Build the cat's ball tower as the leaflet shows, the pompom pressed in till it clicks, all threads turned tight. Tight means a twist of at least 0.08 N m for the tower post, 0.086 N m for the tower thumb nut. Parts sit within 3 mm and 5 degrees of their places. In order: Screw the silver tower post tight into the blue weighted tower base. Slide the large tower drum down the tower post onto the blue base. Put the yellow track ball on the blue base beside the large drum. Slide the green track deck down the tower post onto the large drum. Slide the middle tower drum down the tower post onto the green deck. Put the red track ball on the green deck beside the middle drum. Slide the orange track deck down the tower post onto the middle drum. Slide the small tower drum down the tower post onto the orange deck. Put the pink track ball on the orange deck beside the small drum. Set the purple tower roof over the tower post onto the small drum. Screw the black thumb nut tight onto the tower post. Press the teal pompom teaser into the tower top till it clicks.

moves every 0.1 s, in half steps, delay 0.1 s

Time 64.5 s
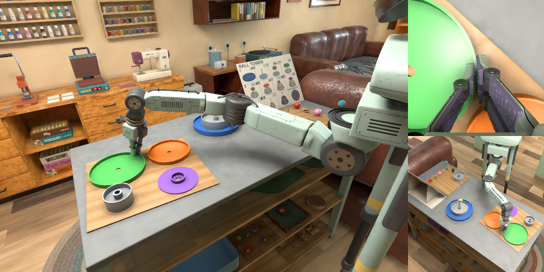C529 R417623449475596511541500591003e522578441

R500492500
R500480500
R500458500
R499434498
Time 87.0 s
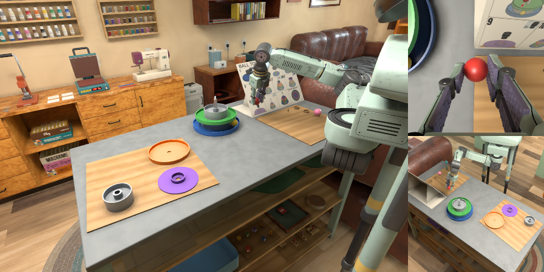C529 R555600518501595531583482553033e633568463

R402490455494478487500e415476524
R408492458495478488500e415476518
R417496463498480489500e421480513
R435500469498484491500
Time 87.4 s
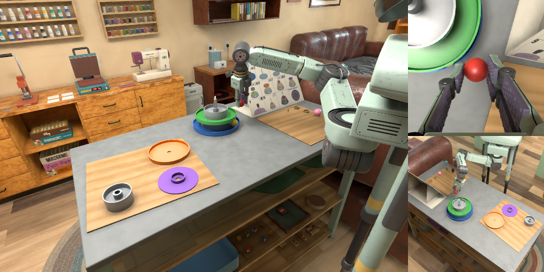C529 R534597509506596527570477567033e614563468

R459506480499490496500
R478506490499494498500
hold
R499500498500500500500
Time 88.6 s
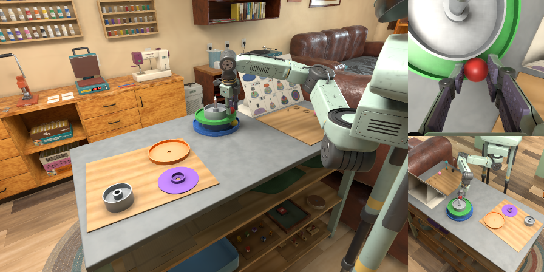C529 R524605504508596526563474573033e606566471

hold
R500502500
hold
hold
R500500500500500500510
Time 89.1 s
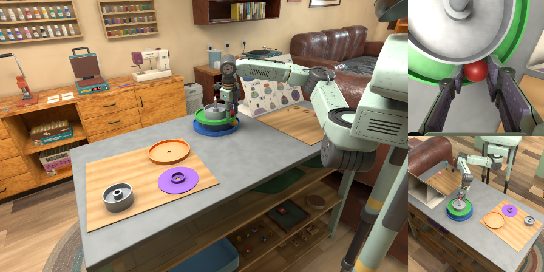C529 R524608504508596526563474573033e606567471

hold
hold
hold
R500494497
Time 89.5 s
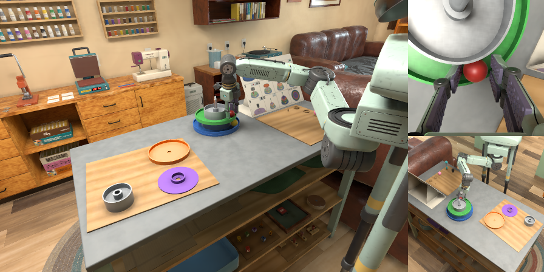C529 R524608504508596526563474573043e606567471

R499480496
R496464490
R491450484
R475450471500500503500
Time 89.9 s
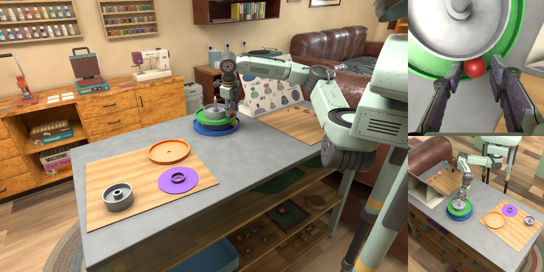C529 R524604503508596527563474573043e606565471

R449462460498498507500e465478496
R427484450496498511500e455490500
R413502446496498514500e447502504
R406514444498496515477e446512505
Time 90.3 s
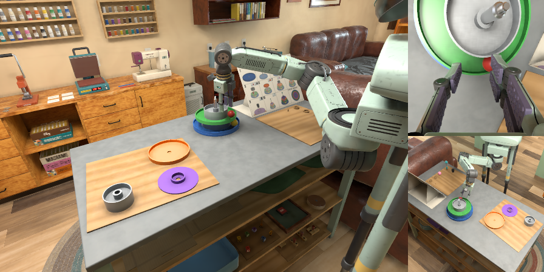C529 R514596495503597525564478574043e599561470

R406520444498496515500e446516505
R403526444497496518500e443520505
R406528447497496518500e444520503
R409532447496496517500e445522501
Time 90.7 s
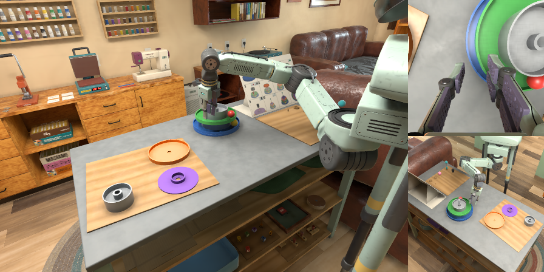C529 R494600483492597524564487576029e586564471

R409536447496494517500e443526499
R414544450498494515500e449532499
R426548458498496515500e457532500
R447546470
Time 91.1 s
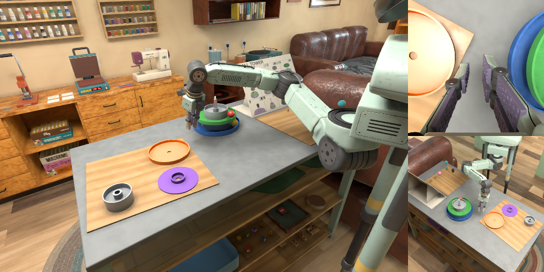C529 R474608472480596521562496579020e574569471

R471538485500498506500
R490526495
R500512500500500503500
R500502500
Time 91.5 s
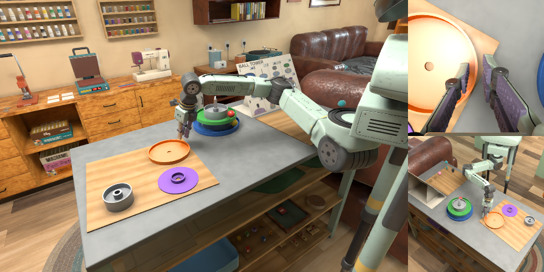C529 R466616468475595520561499579020e569574471

hold
hold
R503506500
R506514500
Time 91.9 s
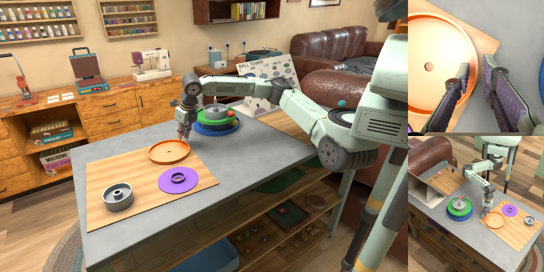C529 R466616468475595520561500579020e569574471

R504522502
R501526502
R498524501
R497518500
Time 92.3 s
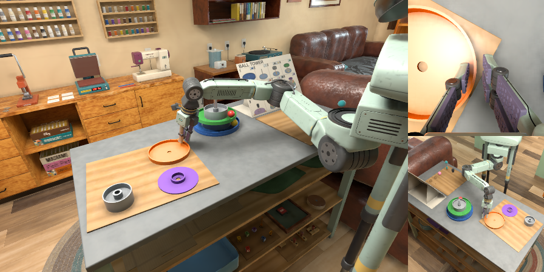C529 R467621468475595520561500579020e570577472

hold
R500502500
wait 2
R500502500500500500480
hold
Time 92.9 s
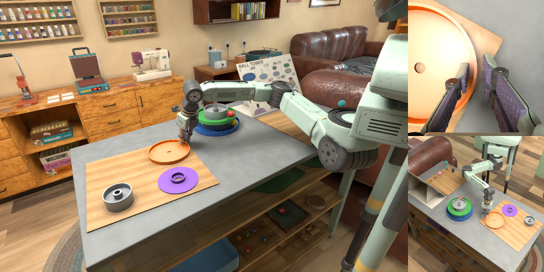C529 R467623468475595520561500579020e570578472

hold
hold
hold
hold
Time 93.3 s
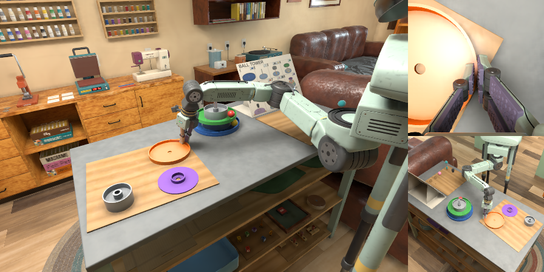C529 R467623468475595520561500579004e570578472

hold
hold
R500492500
R500482500e500484497
